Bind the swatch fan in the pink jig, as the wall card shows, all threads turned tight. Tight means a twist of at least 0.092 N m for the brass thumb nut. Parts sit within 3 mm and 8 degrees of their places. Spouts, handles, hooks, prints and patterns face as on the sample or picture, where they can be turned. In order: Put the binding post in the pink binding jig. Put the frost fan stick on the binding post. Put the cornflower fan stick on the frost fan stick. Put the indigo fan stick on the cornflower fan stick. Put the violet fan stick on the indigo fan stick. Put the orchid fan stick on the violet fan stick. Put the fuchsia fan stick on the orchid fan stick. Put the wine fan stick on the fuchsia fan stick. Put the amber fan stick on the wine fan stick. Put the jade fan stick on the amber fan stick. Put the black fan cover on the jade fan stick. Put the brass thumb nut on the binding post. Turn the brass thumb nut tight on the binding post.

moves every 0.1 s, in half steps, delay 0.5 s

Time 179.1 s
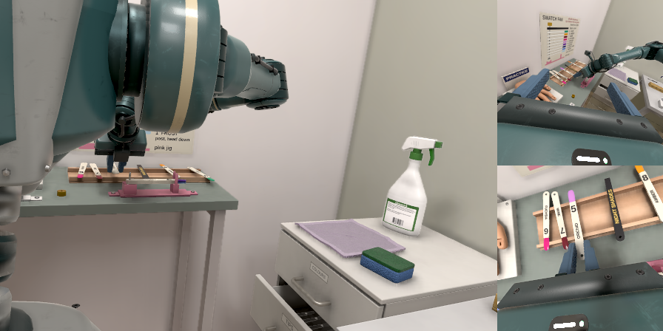C512 R424568497474578557591500541015e508504449 L372512437561519577579495439110e339565354

R515490490500536500500
R515492490498536499500
R516494489498536499500
R514496488501536498500
R515500490501536498500
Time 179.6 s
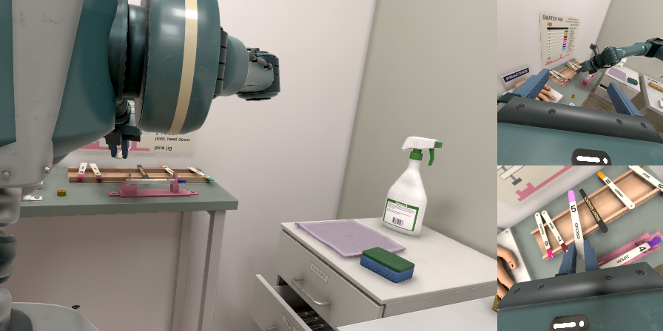C512 R428559495494578562600500509015e504501451 L372512437561519577579495439110e338565355

R515500490500536500500
R516502489500536500500
R514502488498536499500e479500504
R514504488498536499500
R514504488500536500500
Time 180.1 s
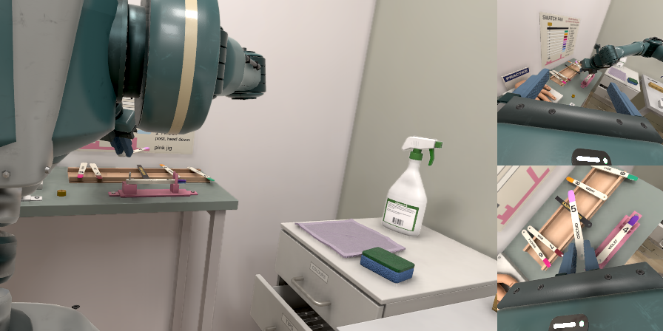C512 R432557493515578561597500475015e498501452 L372512437561519577579495439110e338565355

R514506488500536500500e477498503
R514508488500534500500e475488503
R513510489501534498500e477482503
R513512489500536500500e480486502
R514514488498536499500e476490502
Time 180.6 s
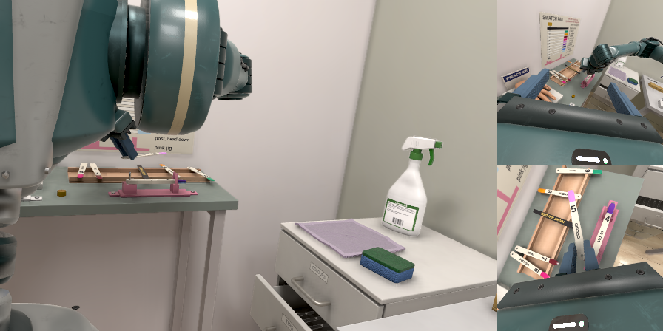C512 R436557490535578552583500444015e491502453 L372512437561519577579495439110e338565355

R513518489498534499500e478494501
R511518490500528500500e486494501
R507516492500520500500e488496500
hold
R501502498500502500500
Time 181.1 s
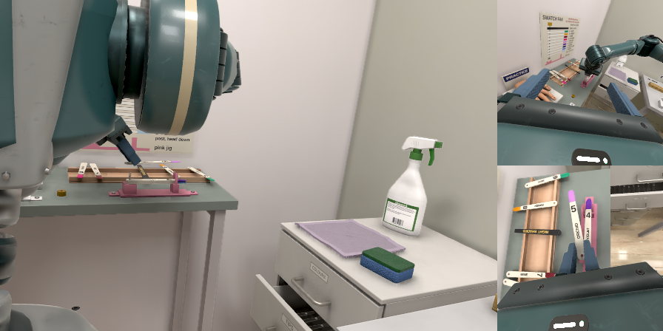C512 R440560487550578538560500420015e485500454 L372512437561519577579495439110e338565355

hold
hold
hold
hold
hold
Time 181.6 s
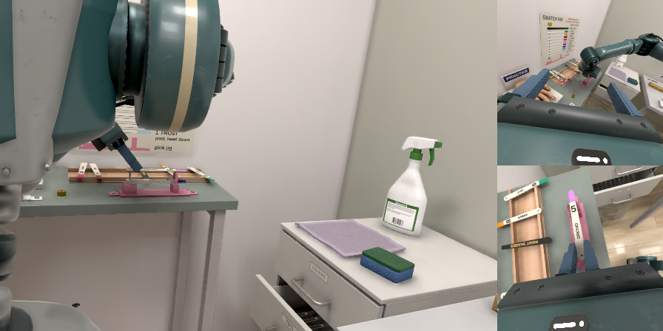C512 R442563485556578528544500410015e481499454 L372512437561519577579495439110e339565354

R499500502
R499502502
R499506502
R499510502
R500510500
R500510500
R500510500
R500508500
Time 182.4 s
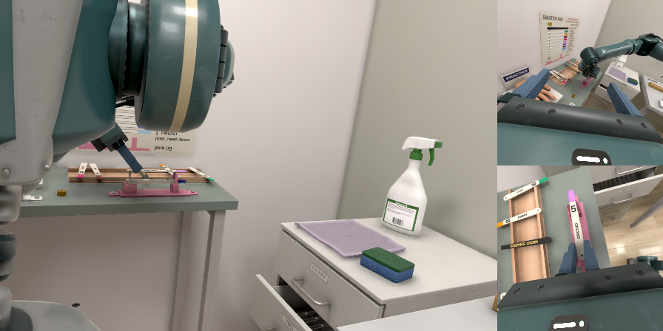C512 R442564485556578528544500410015e481499454 L372512437561519577579495439110e339565354

R500506500
R500504500
R500506500
R500510500
R500508500
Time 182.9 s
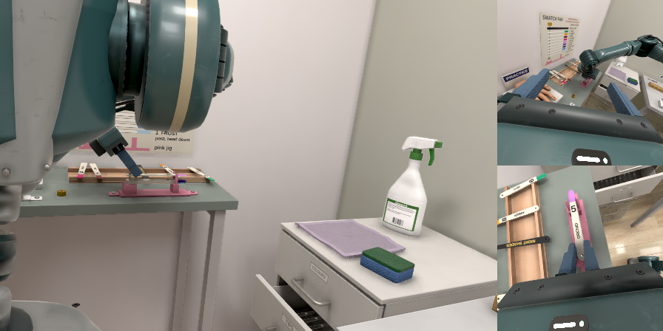C512 R442566485556578528544500410015e481500454 L372512437561519577579495439110e339565354

hold
hold
R500500500500500500510
R500500500500500500506
hold
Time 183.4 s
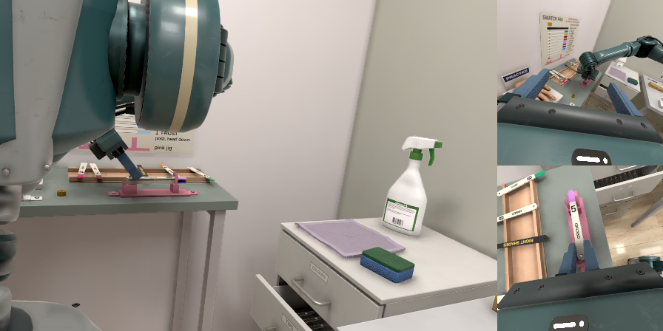C512 R442568485556578528545500410015e481501454 L372512437561519577579495439110e339565354

hold
R496484502500494500500
R490458505500486500500
R479442511498478499500e496452500
R471448517496470495500e482448499
R466462522497466493500e483460497
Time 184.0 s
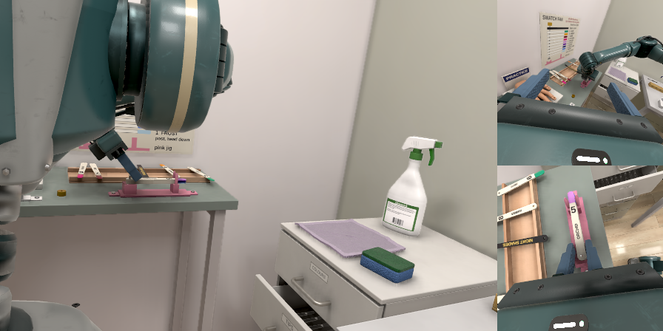C512 R442568485556578528545500410021e480502454 L372512437561519577579495439110e339565354

R466474522497464493500
R463484522498462492500
R462492521500464493500
R461496523500464493500
R463498522500464493500
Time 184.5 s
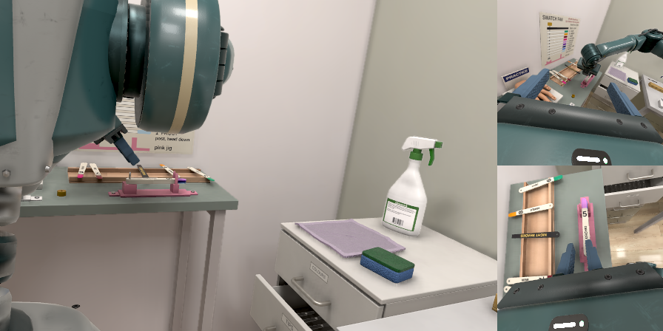C512 R438558488553577535558498419021e479493454 L372512437561519577579495439110e339565355

R463502522500464493500
R461504523501464494500
R461506523502464492500
R462508521502462492500
R462510521503462495500
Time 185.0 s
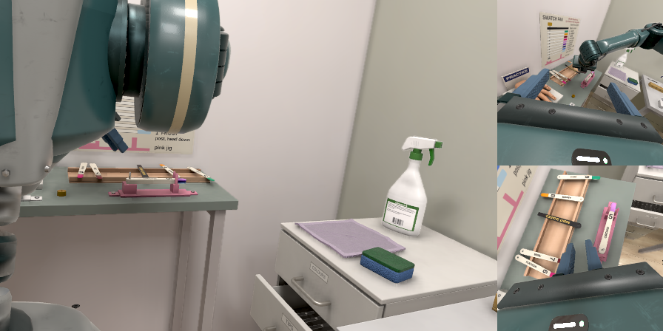C512 R428554493543575551581491443021e474490453 L372512437561519577579495439110e339565354

R460510520503464495500
R460512520504464493500
R462516521506464494500
R464522521506464494500
R463526520505464496500
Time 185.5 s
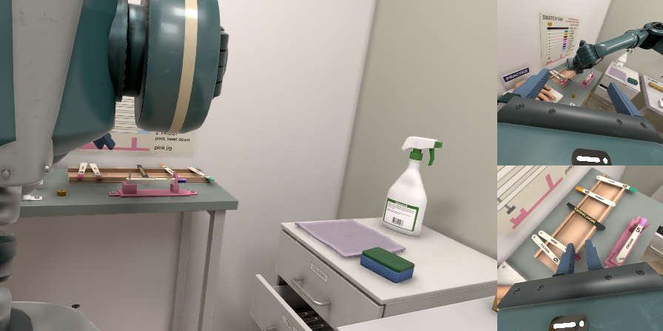C512 R418555499529571564595485473021e471489453 L372512437561519577579495439110e339565354

R463530520505464496500
R465534519507468497500e491514499
R473532514505474499500
R483522509503484499500
R493514503
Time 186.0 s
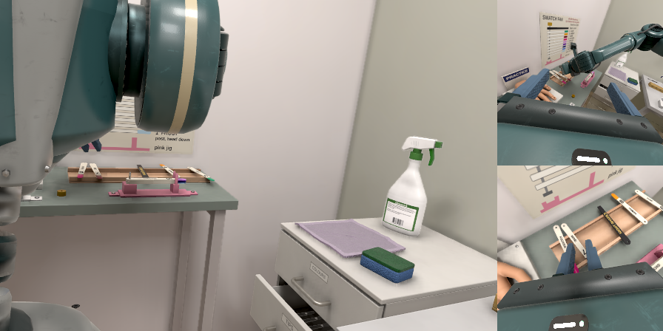C512 R407559505510567573598479505021e469492453 L372512437561519577579495439110e339565354

R497506501500498500500
hold
hold
hold
hold
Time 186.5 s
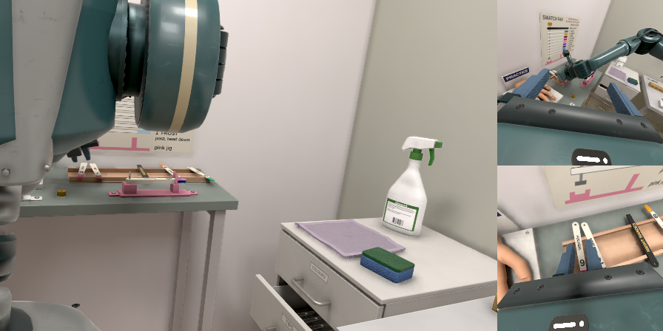C512 R399567509493564576592476529021e467496452 L372512437561519577579495439110e339565354

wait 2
R496500519
R490502536
R486508547
R486510547
R491512539
R495512525
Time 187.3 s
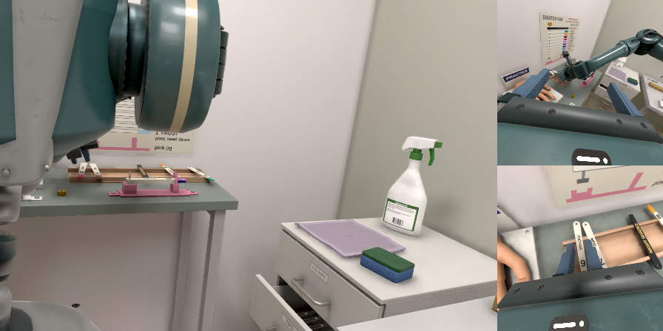C512 R399568509492564576592476530021e467496452 L372512437561519577579495439110e339565354

R496514511
R498516503
R500518500
R500512500
R498508499
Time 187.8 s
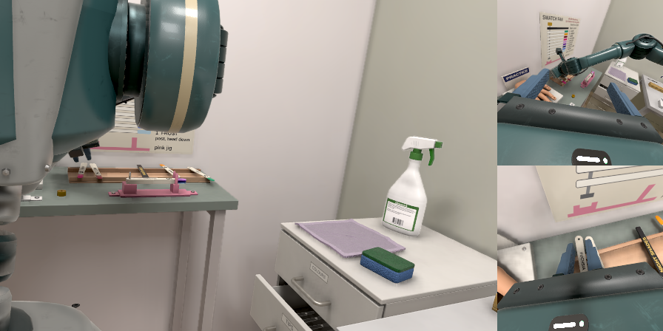C512 R396570520492564576592476530021e461501451 L372512437561519577579495439110e339565354

hold
R497500498
R492500498
R492500498
R494500499501500503500
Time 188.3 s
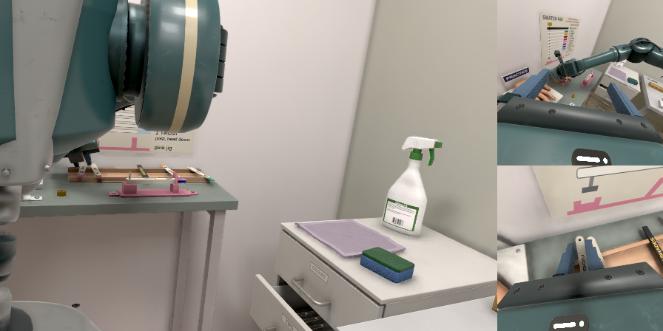C512 R395574521492564576592476530021e460504450 L372512437561519577579495439110e339565354

R497498501496500514500
R500496500492500525500
R503496502491500530500
R503500502492500528500
R502502501494500517500
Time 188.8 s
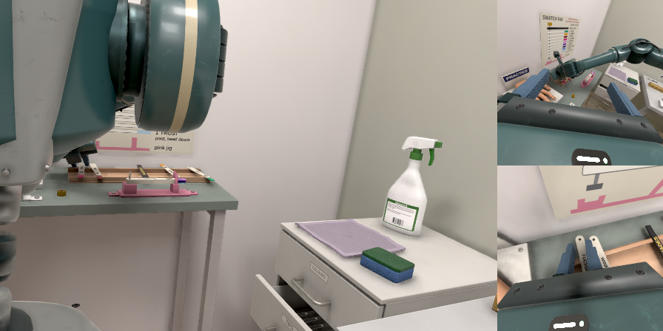C512 R394574521492564576592476530021e458505450 L372512437561519577579495439110e339565354

R500500500498500508500
hold
R500500500500500500489
hold
hold
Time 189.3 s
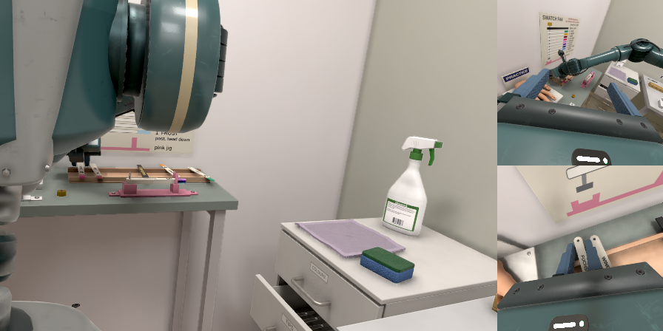C512 R394574521479566572595497531021e466505452 L372512437561519577579495439110e339565354

hold
R500500500500500500494
hold
hold
R505474496500490500500e520470505
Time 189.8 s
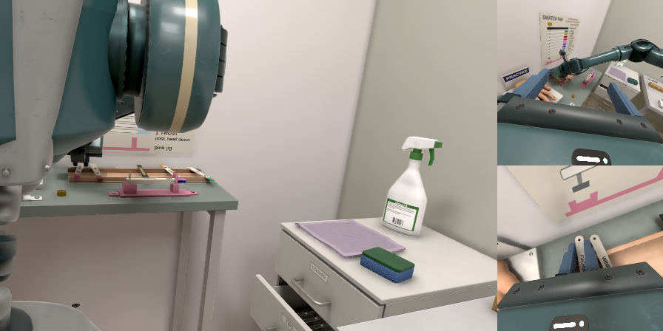C512 R394574521476566571595500531015e468505452 L372512437561519577579495439110e339565354

R512448491500478500500
R521440485500468500500
R526450480500462500500
R529460478500462500500
R532470475500462500500e567458493
R533478473500462500500
R534484474500462500500
R532490475500464500500e547474488
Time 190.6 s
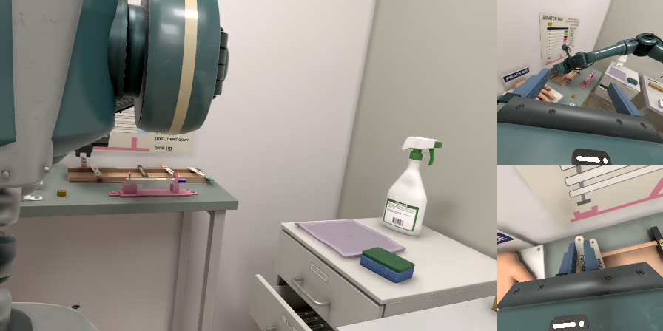C512 R396566519467566568590500544015e476498454 L372512437561519577579495439110e338565355

R529494475500468500500e534478490
R528496477500472500500e534488490
R526498480500474500500e540512491
R524500479500476500500e553538490
R525500478500474500500
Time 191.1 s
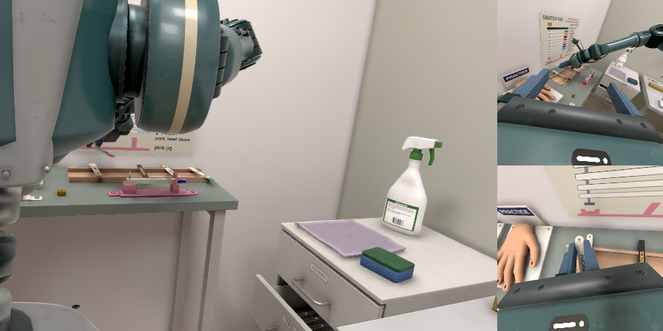C512 R405558512445566552569500572015e494487452 L372512437561519577579495439110e339565354

R532498475500468500500
R538500472500464500500
R540502468500460500500
R538502467502460501500
R540502468502460501500
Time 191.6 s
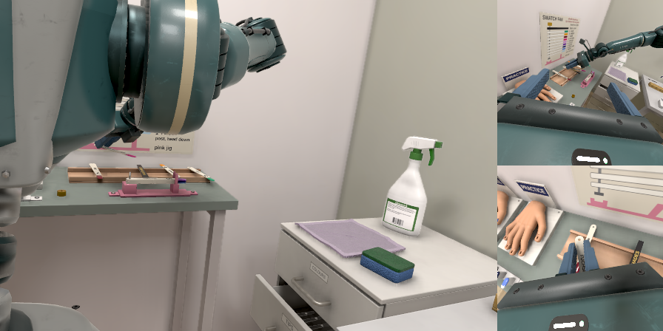C512 R412557507434565537549500587015e505488450 L372512437561519577579495439110e338565355

R540504468502460501500
R540506468502460501500
R539510470500462500500
R539512470500462500500
R539516470500462500500
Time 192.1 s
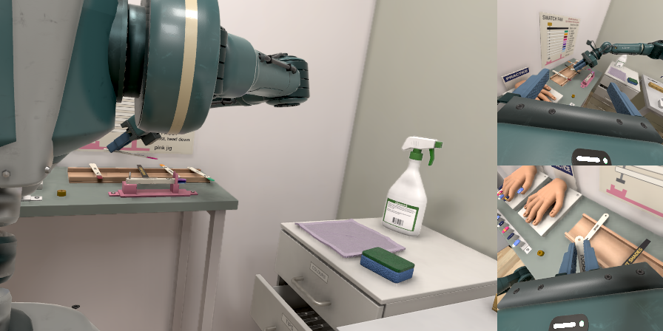C512 R422557499426566514519500598015e519502444 L372512437561519577579495439110e338565355

R539520470500462500500
R534520474500464500500
R524518479500474500500
R514512488500484500500
R508506495
